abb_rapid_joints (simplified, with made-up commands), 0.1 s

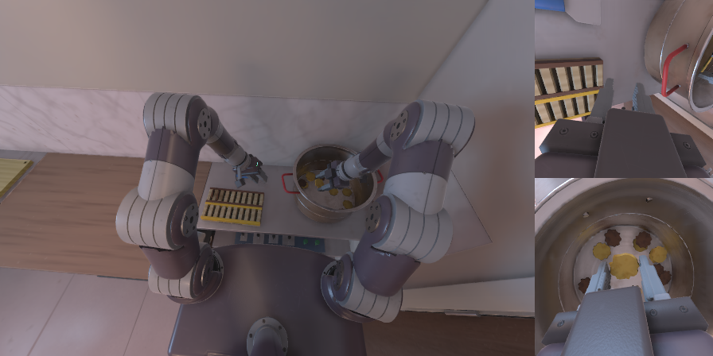R joints 13 29 20 110 59 31 -167, 441 -177 951, 17 42 -89, 97 11 24, 45. L joints -3 20 33 101 55 34 -53, 429 70 966, 6 -46 -88, -13 -88 45, 32. Torso joints 749. Base. Camera 13 6 1612, 55 5 -84, 9 -100 0
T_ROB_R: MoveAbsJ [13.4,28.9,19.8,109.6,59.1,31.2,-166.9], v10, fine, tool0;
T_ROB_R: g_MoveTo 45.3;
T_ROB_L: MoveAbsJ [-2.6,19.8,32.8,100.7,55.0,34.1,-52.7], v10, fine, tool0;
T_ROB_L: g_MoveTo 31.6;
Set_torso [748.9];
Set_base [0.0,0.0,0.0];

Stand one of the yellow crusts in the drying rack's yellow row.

T_ROB_R: MoveAbsJ [14.1,25.2,19.5,111.4,65.1,38.9,-163.3], v300, fine, tool0;
T_ROB_R: g_MoveTo 40.8;
T_ROB_L: MoveAbsJ [-8.1,17.8,33.3,98.7,62.9,37.8,-54.0], v400, fine, tool0;
Set_base [-0.1,-0.1,0.0];
